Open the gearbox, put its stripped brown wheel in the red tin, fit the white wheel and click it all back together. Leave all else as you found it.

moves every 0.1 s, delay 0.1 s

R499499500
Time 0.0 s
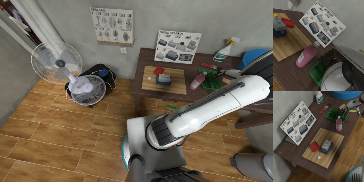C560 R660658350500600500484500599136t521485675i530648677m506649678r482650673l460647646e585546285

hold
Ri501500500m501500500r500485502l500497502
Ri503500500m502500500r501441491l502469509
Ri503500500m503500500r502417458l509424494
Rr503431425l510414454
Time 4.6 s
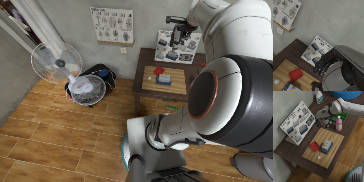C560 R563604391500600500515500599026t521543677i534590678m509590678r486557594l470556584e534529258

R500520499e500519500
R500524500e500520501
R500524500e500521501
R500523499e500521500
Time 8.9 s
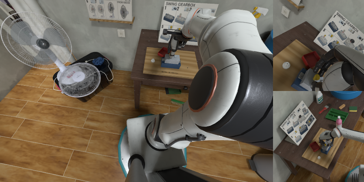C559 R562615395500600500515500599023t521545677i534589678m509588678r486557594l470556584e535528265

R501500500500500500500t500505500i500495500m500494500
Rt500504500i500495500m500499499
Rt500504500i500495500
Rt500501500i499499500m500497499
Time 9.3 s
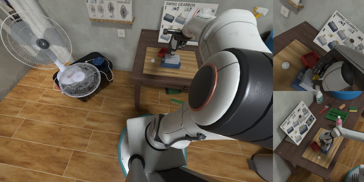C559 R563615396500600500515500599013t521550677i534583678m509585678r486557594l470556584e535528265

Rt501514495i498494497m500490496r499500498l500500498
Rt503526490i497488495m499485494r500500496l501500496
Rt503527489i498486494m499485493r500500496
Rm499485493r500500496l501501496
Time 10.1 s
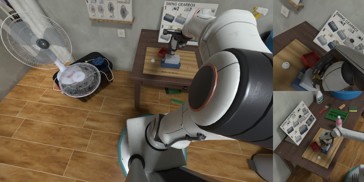C559 R563616395500600500515500599008t522553676i535581677m509583678r486557586l470557577e535528265

Rt503530488i496486495r499501496l500501497
R500498499i497485495m500484493r499501497l500501497
Rt504534485i497483493m500482491r500502497
Rt504536484i497482493m500480491l500501498
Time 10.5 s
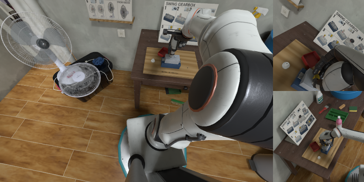C559 R563615395500600500515500599008t521553676i534582678m508582678r486558581l469559573e535528265

Rr500502499
Rr499502499
Rm499480490
R500497500
R500494500
R499491499
R499490499
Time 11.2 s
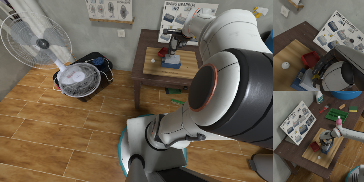C559 R563615396500600500515500599008t522553676i535581677m510582678r485561579l469559572e535528265

R501489499
R504484499
R513484496
R527490492501500500500
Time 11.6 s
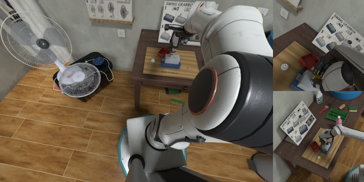C559 R563609395500600500515500599008t522553676i535581677m510582678r485561579l469559572e534528264

R539498490
R545505488
R546512488501500500500
R544517488
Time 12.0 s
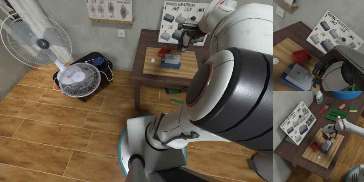C559 R579608391500600501515499599008t522553676i535581677m510582678r485561579l469559572e534528265

R542523489501500499500
R538529490
R528531492
R515531495
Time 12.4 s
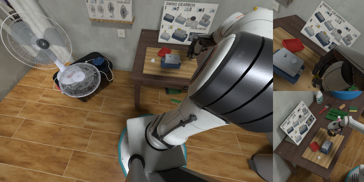C559 R597617387500600503514497599008t522553676i535581677m510582678r485561579l469559572e537528272

R505522498501500499500
R501510499
hold
hold
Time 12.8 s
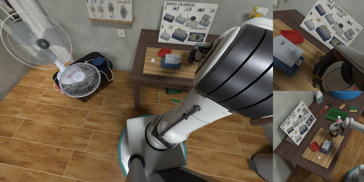C559 R601627386500600504514496599008t522553676i535581677m510582678r485561579l469559572e540528275

hold
R499501500
R499503500500500499500
R498504501
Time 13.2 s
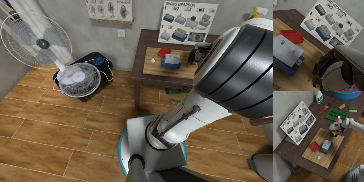C559 R601627386501600504514496599008t522553676i535581677m510582678r485561579l469559572e540528275

R498504501
R499505500499500499500
R499505500
R498504500
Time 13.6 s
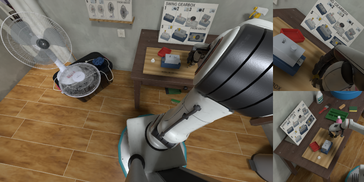C559 R601629386502600503514497599008t522553676i535581677m510582678r485561579l469559572e540528275

R498504500
R499504500500500499500
R500504500
R500503500
